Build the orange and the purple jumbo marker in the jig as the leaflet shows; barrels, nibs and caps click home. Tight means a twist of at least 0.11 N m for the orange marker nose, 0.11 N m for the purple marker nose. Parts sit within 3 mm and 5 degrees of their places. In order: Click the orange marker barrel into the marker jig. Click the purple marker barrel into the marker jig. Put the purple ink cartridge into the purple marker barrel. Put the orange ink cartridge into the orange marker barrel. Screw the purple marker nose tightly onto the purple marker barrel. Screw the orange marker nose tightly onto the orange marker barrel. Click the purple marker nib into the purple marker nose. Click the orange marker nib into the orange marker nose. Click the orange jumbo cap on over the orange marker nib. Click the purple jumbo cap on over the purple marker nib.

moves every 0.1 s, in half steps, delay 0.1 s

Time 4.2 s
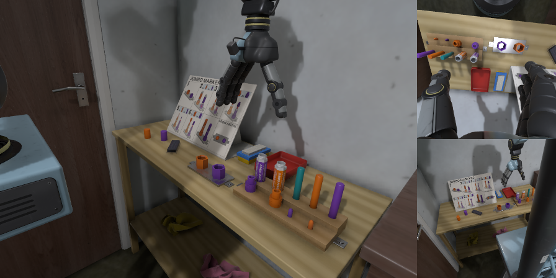C521 R530533404500600500432500573152t500408676i530590678m500590678r470590678e462397338

hold
Ri500503499r500503499
Ri500513494r500513494
Ri500520490r500520490
Ri500528482r500528482
Ri500522485r500522485
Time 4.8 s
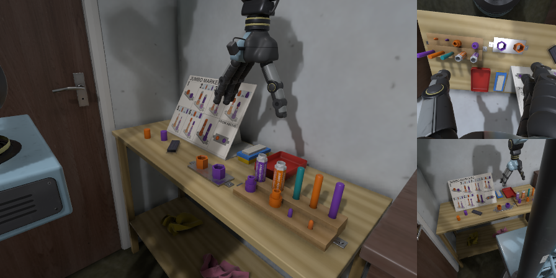C521 R530533404500600500432500573152t500408676i530605672m500590678r470605672e462397338

Ri500515489r500515489
Ri500508494r500508494
hold
hold
R505496496500498500500t500504500m500497500
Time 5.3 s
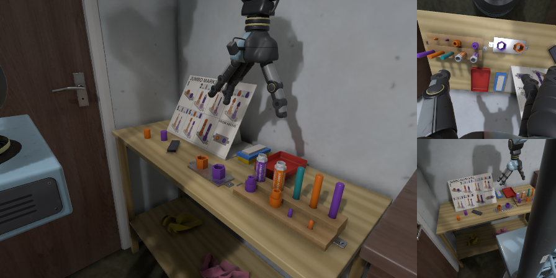C521 R530533404500600500432500573152t500407676i530624658m500590678r470624658e462397338

R509492489500492500500t500507500m500493500
R514488485500490500500t500510500m500490500
R514488485500488500500t500511500m500489500
R516490484500486500500t500510499m500489499
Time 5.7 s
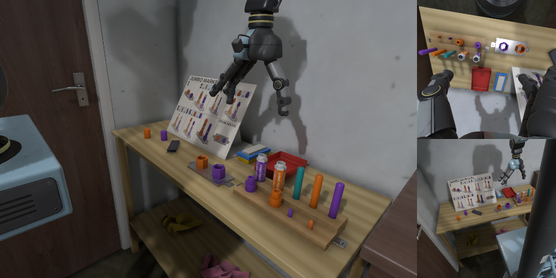C521 R532531402500600500428500570142t500416676i530624658m500581679r470624658e462397337

R521496480500482500500t500508499m500489499
R524500475500480500500t500507499m500490499
R524502475500478500500t500506500m500490500
R523502477500478500500t500507500m500489500
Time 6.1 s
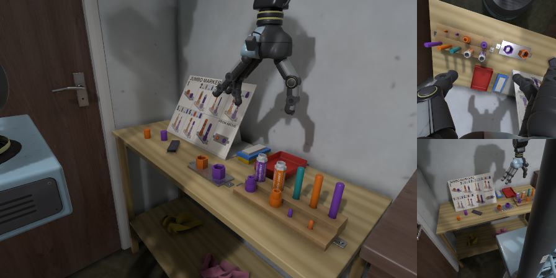C521 R537531397500600500420500559119t500425676i530624658m500568678r470624658e463397335

R523504477500478500500t500507500m500488500
R522510478500478500500t500508500m500488500
R519516481500476500500t500509500m500488500
R515520483498476499500t500509500m500488500
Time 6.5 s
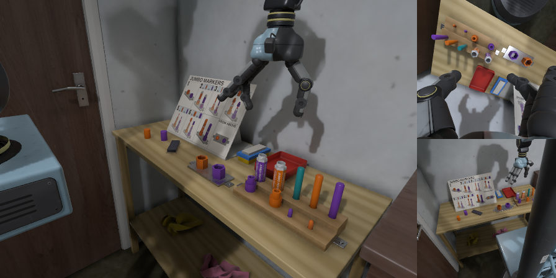C521 R541532393499600500411499545099t500433676i530624658m500555678r470624658e466399332

R515522483498476499500t500509500m500488500
R514522485501476498500t500509500m500488500
R514522485501476498500t500509500m500488500
R514524485500476500500t500510500m500488500
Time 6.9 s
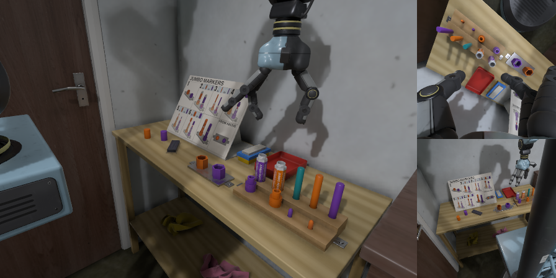C521 R545537390500600500404500529075t500442676i530624658m500541678r470624658e470401330

R512528488500476500500t500509500m500495500
R512530488500476500500t500510500m500495500
R510530487500478500500t500511500m500497500
R509532489500478500500t500512500
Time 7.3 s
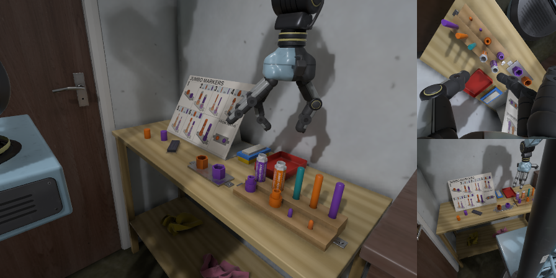C521 R547542387500600500401500511057t500453676i530624658m500532678r470624658e475403328

R509532489500476500500t500512500m500498500
R509530489500478500500t500501500
R509528489500480500500t500510498i500499501m500483496r500499501
R508526491501484498500t500502500i500501499m500500501r500501499
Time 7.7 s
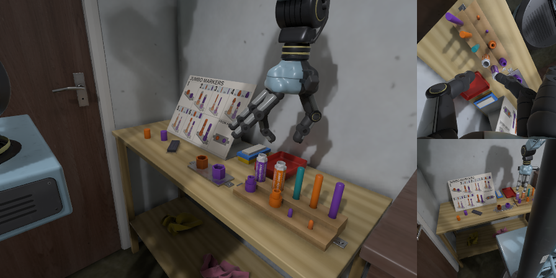C521 R549549385499600500400499495044t500462676i530624658m500530678r470624658e481406326

R504526493501486498500t500505500m500502501
R503524495500488500500t500503501
R502522497500490500500t500503500
R504516498500494500500t500502500i500502498r500502498
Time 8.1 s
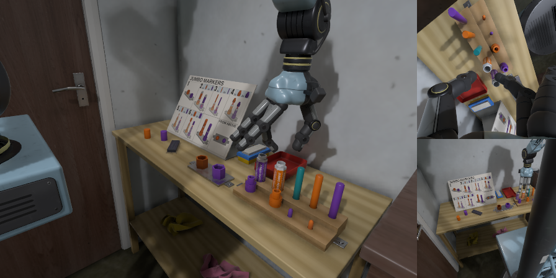C521 R550554383500600500401500485038t500467676i530623658m500529678r470623658e484409325

R501508498
hold
hold
hold
R496514500500504500500
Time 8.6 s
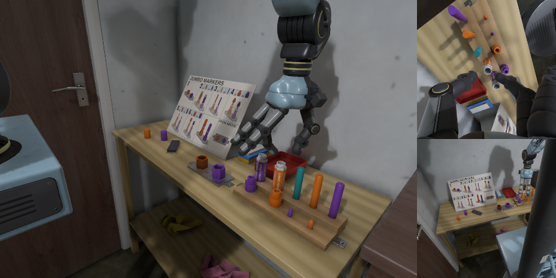C521 R550556383500600500401500483038t500468676i530623659m500529678r470623659e486410325

R490530501500506500500
R492546502
R496554502500502500500
R497552501
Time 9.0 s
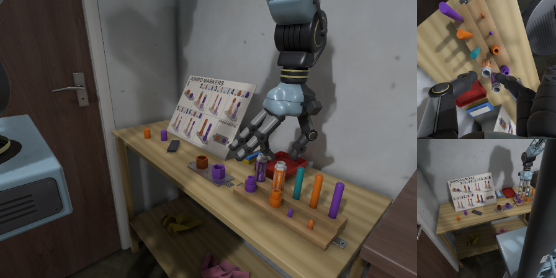C521 R549561383500600500401500485038t500468676i530623659m500529678r470623659e488412326

R499542497
R498522499
hold
hold
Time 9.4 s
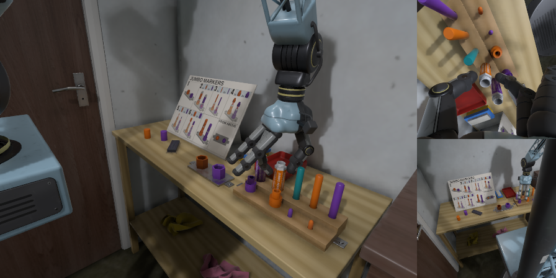C521 R549570383499600500401499486038t500468676i530623659m500529678r470623659e493416328

hold
R500500500t500502500i500502498m500498500r500502498
Rt500505500m500495500
Rt500505500
Rt500505500m500495500
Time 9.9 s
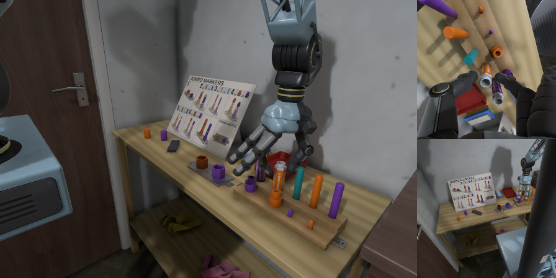C521 R549570383500600500401500486035t500469676i530622659m500528678r470622659e493416328

Rt500505500m500495500
Rt500505500m500495500
Rt500505500m500495500
Rt500506498m500490497
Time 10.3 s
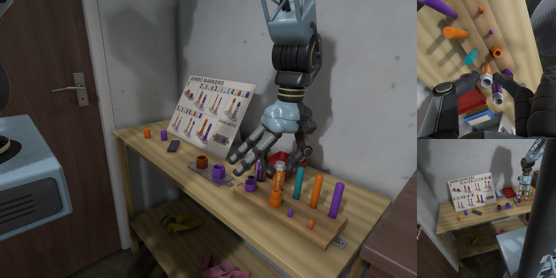C521 R549570383500600500401500486024t500475676i530622660m500522679r470622660e493416328

Rt500520492i500499500m500469486r500499500
Rt500532484i500496503m500452471r500496503
R500496500t500536480i500493506m500448465r500493506
R500480500t500536481i500494505m500447465r500494505
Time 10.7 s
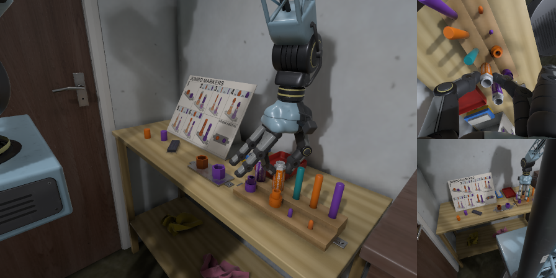C521 R549570383500600500401500486019t500478675i530616664m500520678r470616664e493416328

R498460499i500495503r500495503
R489438498i500495503r500495503
R472426497i500497502r500497502
R438428502
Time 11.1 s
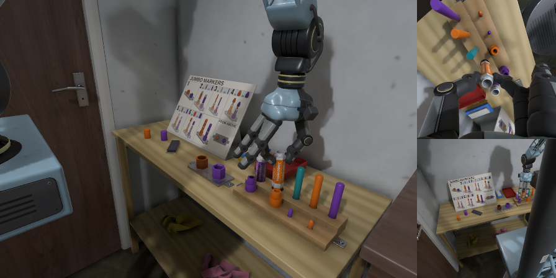C521 R548561383500600500401500486018t500478675i530605672m500520678r470605672e488412326

R405440515500498500500
R390460539
R392476563499498502500
R405492588499498502500
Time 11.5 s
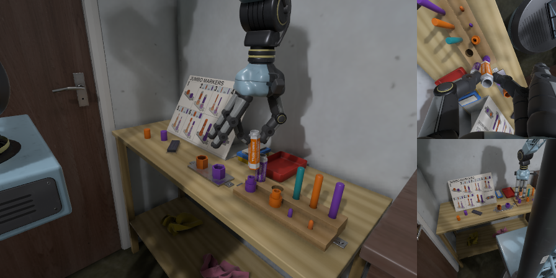C521 R528550388501600500401501485018t500478675i530605672m500520678r470605672e472401327

R417498602499496502500
R423502608
R422504607
R420516599502498501500
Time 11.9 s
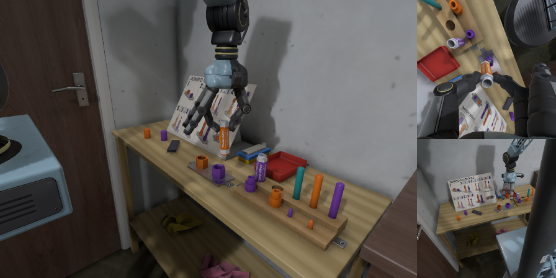C521 R511549409500600499401500483018t500478675i530606672m500520678r470606672e467399336

R421528585
R443540556502498501500
R468542530
R490528508
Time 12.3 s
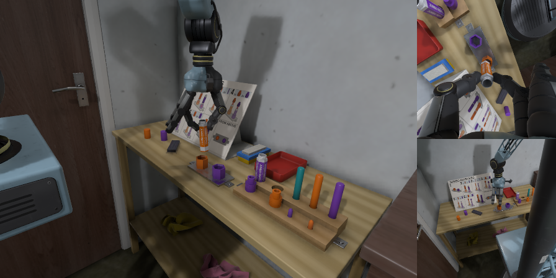C521 R496556424500600499402500482018t500478675i530606672m500520678r470606672e468402348

hold
R498500499
hold
hold
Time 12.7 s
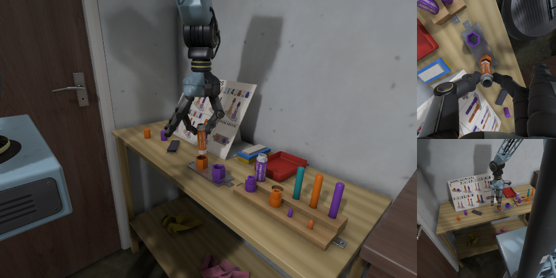C521 R496558424500600500402500482018t500478675i530606672m500520678r470606672e469404350

hold
R503502499501500503500
R504506500499500506500
R504508500499500506500
R504508500499500506500
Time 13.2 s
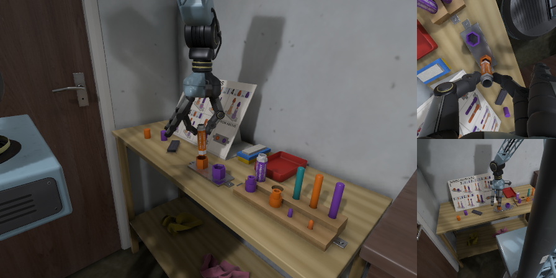C521 R496559424498600500402498482018t500478675i530606672m500520678r470606672e471404350

R503506499
R503508499
R498512499499500502500
R498516499
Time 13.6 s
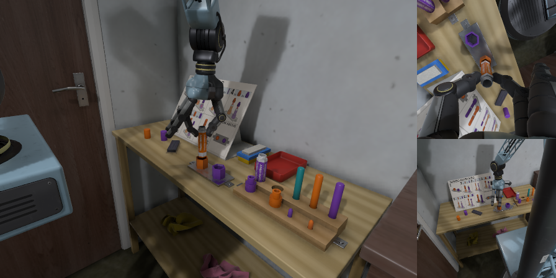C521 R497560424495600499402495482018t500478675i530606672m500520678r470606672e474406350

R501518498
R501520498
R500524500
R500526500
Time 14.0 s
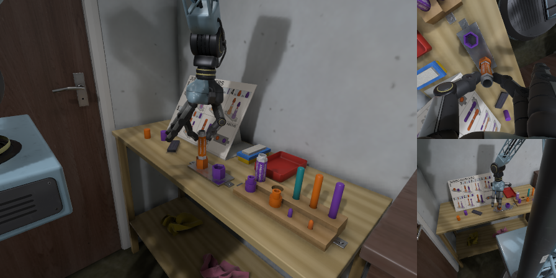C521 R497564424495600499402494482018t500478675i530606672m500520678r470606672e476408352

R498528499
R498528499
R498530499
R500534500
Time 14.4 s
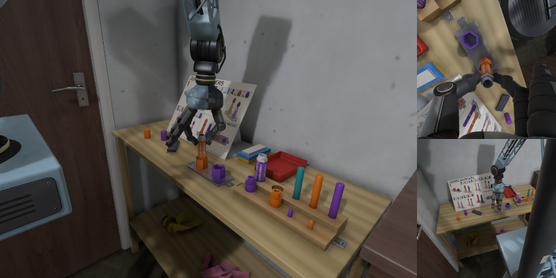C521 R497567424495600499402495482018t500479674i530606672m500521678r470606672e478410354

R500532500
R498524499
hold
hold
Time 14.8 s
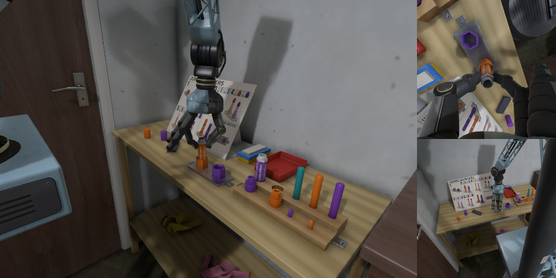C521 R497570424495600499402495482018t500479674i530606672m500521677r470606672e480411355

R498514499
R498506499
R498500499
R498496499
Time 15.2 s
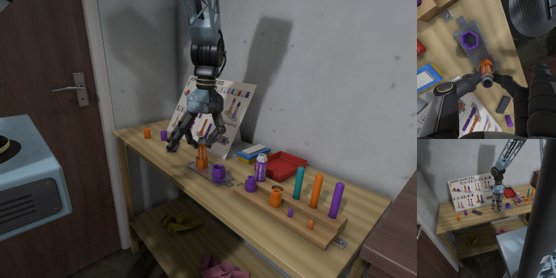C521 R497570424494600499402494482018t500479674i530606672m500521678r470606672e480411355

R498496499
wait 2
R498498499t500519493i500501499m500470487r500501499
Rt500500499i500501500m500499500r500501500
Rt500499500m500500501
Ri500502499m500501500r500502499
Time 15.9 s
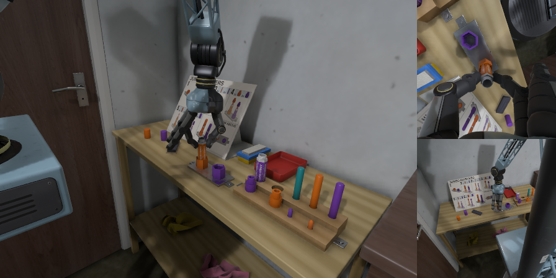C521 R497570424495600499402494482020t500478675i530604673m500521678r470604673e479411355

R500496500t500500499
R500490500i500499501m500500499r500499501
R500474500t500496500i500501500m500504499r500501500
R501460498t500492500i500509493m500509499r500509493
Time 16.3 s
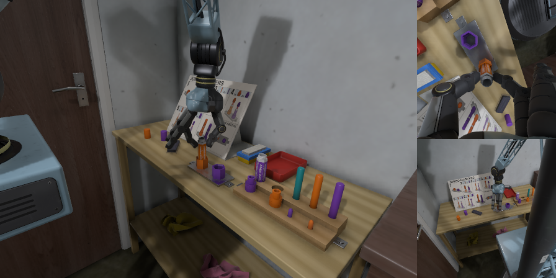C521 R496569424494600499402494482024t500475675i530606671m500523679r470606671e479410354

R505450496t500491501i500509494m500508500r500509494
R513448489500502500500t500495501i500512492m500504500r500512492
R542462474501502498500t500499501i500512491r500512491
R565480455
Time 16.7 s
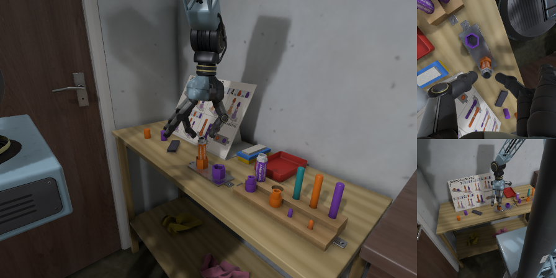C521 R498559423495600499402495483039t500468675i530615665m500530678r470615665e474406349

R586494442499502497500
R595498436500504496500i500504497r500504497
R597500432
R596500430500502496500
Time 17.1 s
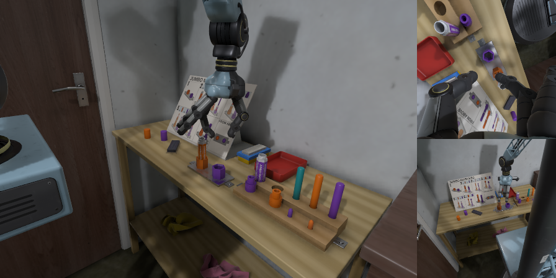C521 R514557413497600500401497484038t500468676i530623658m500530678r470623658e477406341

R593500435500502496500
R585502441500502496500
R566506453
R545510469499502497500
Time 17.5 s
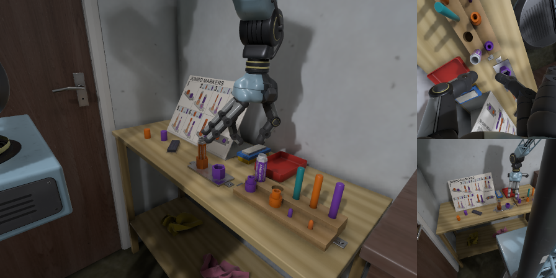C521 R533557399499600500401499485038t500469676i530623658m500530678r470623658e482408333

R520508486
R507504497
R500500500
hold
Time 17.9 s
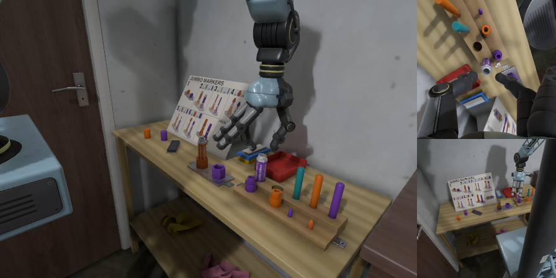C521 R540558395500600500401500486038t500469676i530623658m500530678r470623658e485410331

hold
hold
R498512499500498500500
R498526499500496500500
R498542499500496500500
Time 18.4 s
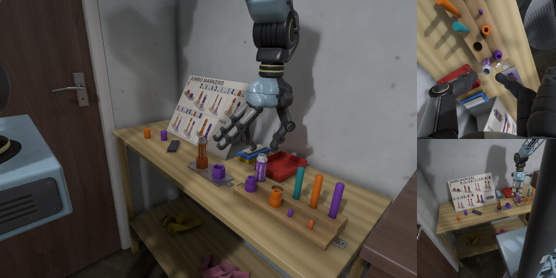C521 R539559395500600500401500486038t500469676i530623658m500530678r470623658e485410331

R500548500500496500500
R500544500
R500534500
R499518502
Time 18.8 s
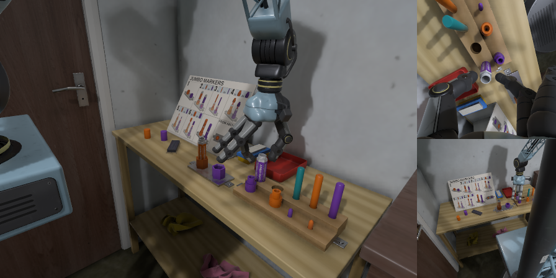C521 R539568395500600500401500483038t500469676i530623658m500530678r470623658e490414333

hold
hold
hold
hold
Rt500502500m500499500
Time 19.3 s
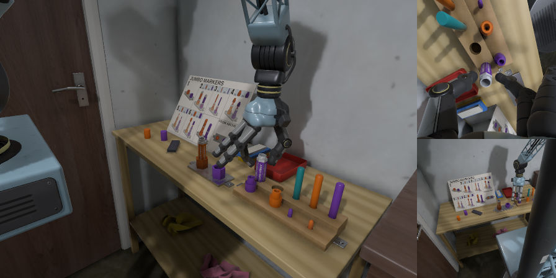C521 R539570395500600500401500483038t500469676i530623658m500530678r470623658e491415334

Rt500505500m500495500
Rt500505500
Rt500505500m500495500
Rt500505500m500495500
Rt500505500m500495500
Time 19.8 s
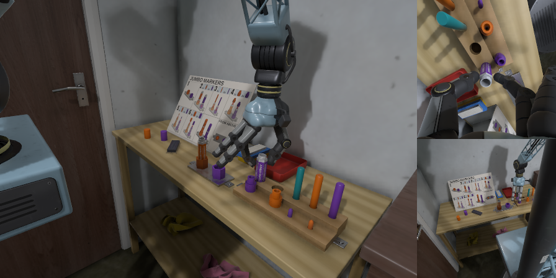C521 R539570395500600500401500483029t500473676i530623658m500525678r470623658e491415334

Rt500505500m500495500
Rt500501500m500499500
Rt500514494i500499501m500479491r500499501
Rt500527487i500496503m500459478r500496504
R498498499t500536480i500492507m500448466r500492507
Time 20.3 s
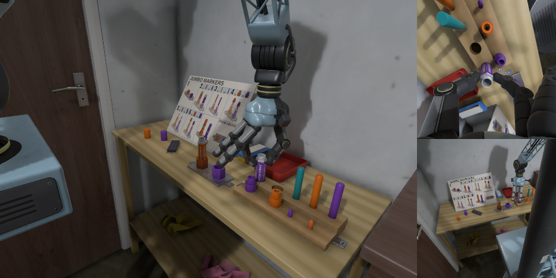C521 R539570395500600500401500483022t500477676i530623658m500522678r470623658e491415334

R498482499i500491507r500491507
R498462499t500534482i500492506m500448467r500492506
R493446503i500492506r500492506
R482442510i500492505r500492505
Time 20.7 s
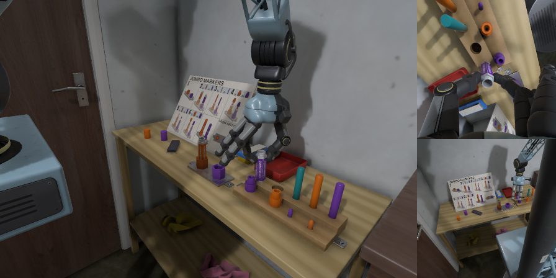C521 R539567395500600500401500483018t500479674i530614666m500521677r470614666e489413333

R450454526i500492505r500493505
R415472540i500496503r500496502
R391488549500498500500i500495503r500496502
R387496551i500496502r500499500
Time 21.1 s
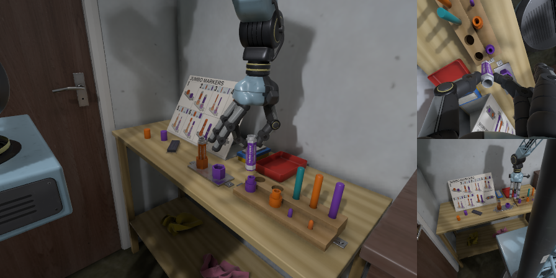C521 R529557399500600500401500483018t500479674i530606671m500521677r470607671e480407333

R411506540i500501499r500496502
R440510527r500495502
R471508513
Rr500495502
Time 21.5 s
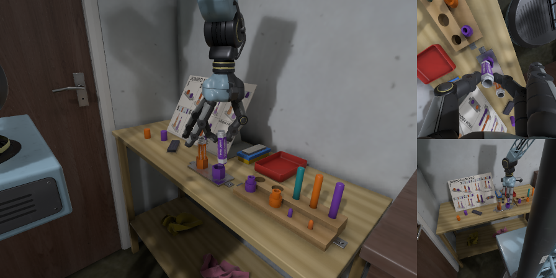C521 R510558408501600500402501482018t500479674i530601675m500521677r470602673e472403340

Rm500448466r500495502
hold
R500500500
hold
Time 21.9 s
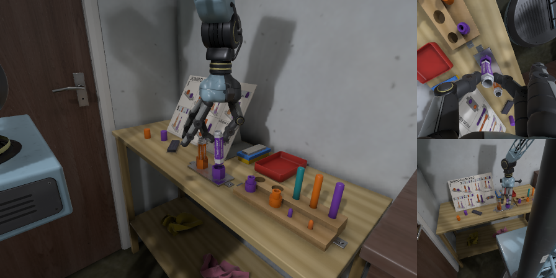C521 R509558408500600500402500482018t500479674i530603674m500521677r470596676e472403340

hold
R502504501498500503500
R504506500499502506500
R504508500499502506500
R503506499500502504500
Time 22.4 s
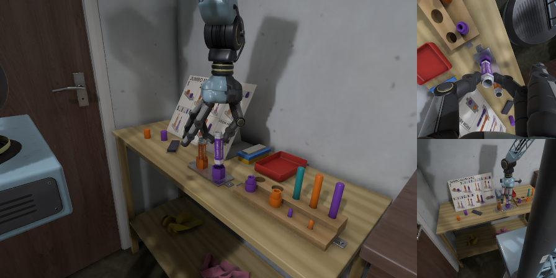C521 R510559409497600499401497483018t500479674i530603674m500521677r470595676e474404340

R502508501498502503500
R503508502
R502512501
R500514500
